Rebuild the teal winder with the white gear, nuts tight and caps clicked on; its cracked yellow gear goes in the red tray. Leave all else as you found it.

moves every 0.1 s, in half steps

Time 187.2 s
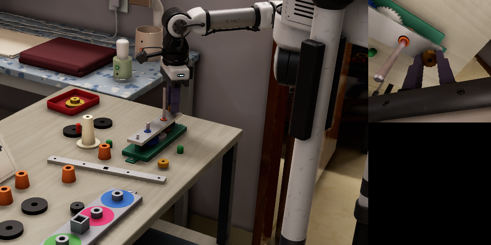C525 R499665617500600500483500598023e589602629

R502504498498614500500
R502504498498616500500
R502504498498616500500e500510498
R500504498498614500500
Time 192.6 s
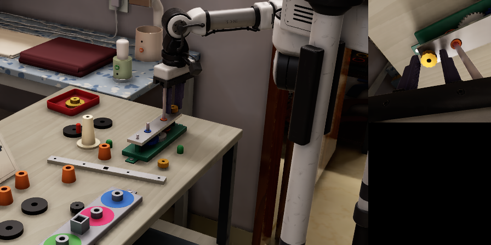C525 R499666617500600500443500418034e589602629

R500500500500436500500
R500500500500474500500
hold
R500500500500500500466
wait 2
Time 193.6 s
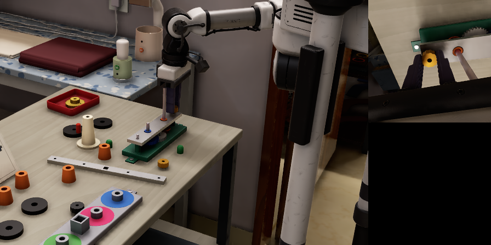C525 R499666618500600500461500408023e589601629

R500500498500546500500e496504500
R500500498498588500500
R500500498498612500500
R500500498498616500500e498502500
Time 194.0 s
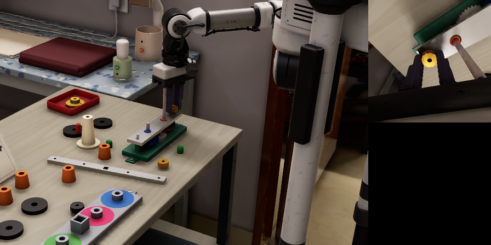C525 R499666618500600500420500440023e588601629

R500500498498616500500
R500500498498616500500
R498500498498616502500e500508500
R498500498498616502500
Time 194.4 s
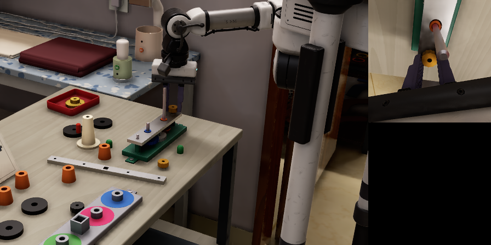C525 R499666618501600501402501519023e588602629

R498500498498616502500
R498500498498616502500
R498500498498616502500
R498500498498616504500
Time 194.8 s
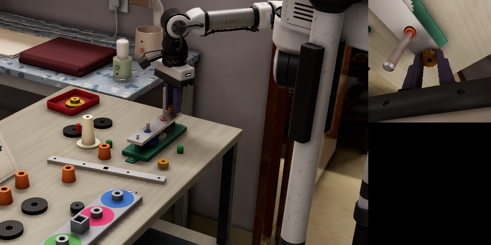C525 R499666618501600500448501585023e588602629

R498500498500616504500
R498500498500616502500
R498500498498616502500e504510500
R498500500498616502500
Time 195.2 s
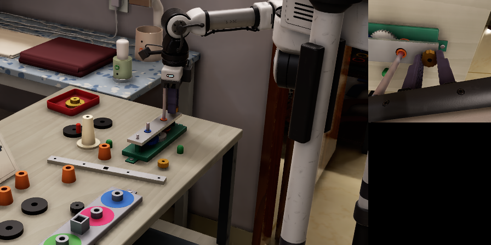C525 R499666617501600500518500598023e588602629

R498500500500616502500
R498498500500616502500
R498498500498616502500
R498498500498616502500
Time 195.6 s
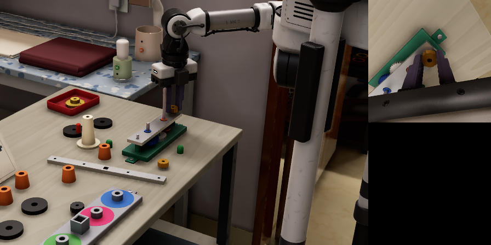C525 R499666617501600500590499544023e588602629

R498498500498616502500
R498498500498616502500
R498498500500616502500e502508500
R498498500500616502500
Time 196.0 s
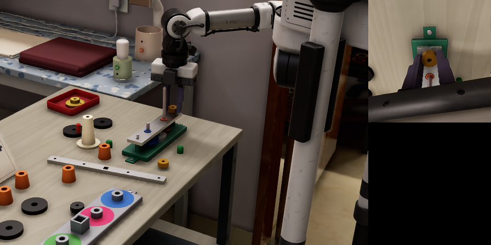C525 R499666617501600500596499473023e588602629

R498498500500616502500
R500498500500610502500
R500498500500570502500
R500498500500528502500
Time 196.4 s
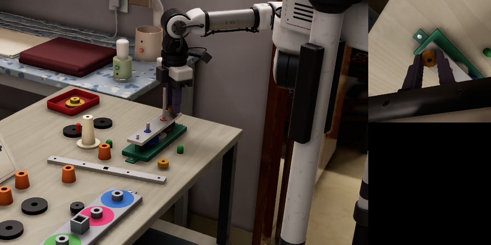C525 R499666617501600500549500413023e588603629

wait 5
R500496500
hold
hold
R500496500500500502511
hold
hold
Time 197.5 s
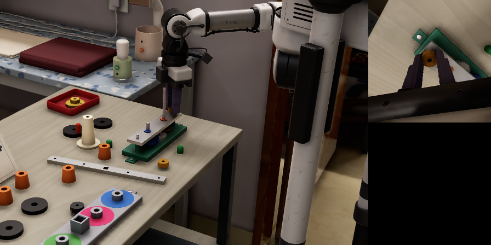C525 R499666617500600500544500410023e588603629

hold
R500500500
hold
R500502500500476500500
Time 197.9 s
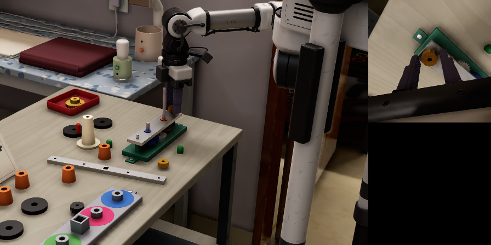C525 R499665617500600500544500410034e589603629

R500500500500436500500
R500500500500404500500
R500500500502394500500e502500500
R500500500502392500500
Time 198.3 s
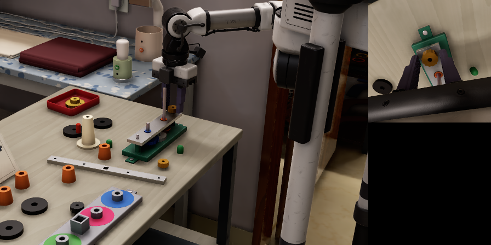C525 R499666618500600500586500450034e589602629

R500500500502392498500
R500500500500392498500e498504502
R500500498500394500500
R500500500500394500500
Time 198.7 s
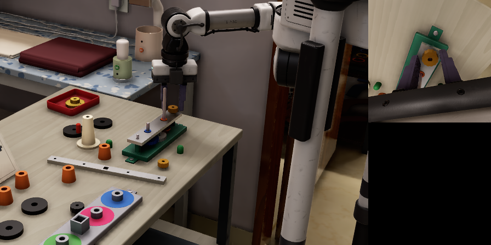C525 R499665617500600500597500524034e588603629

R500502500502392500500
R500500500502392500500e502504500
R500498500500392500500
R500498500500392500500
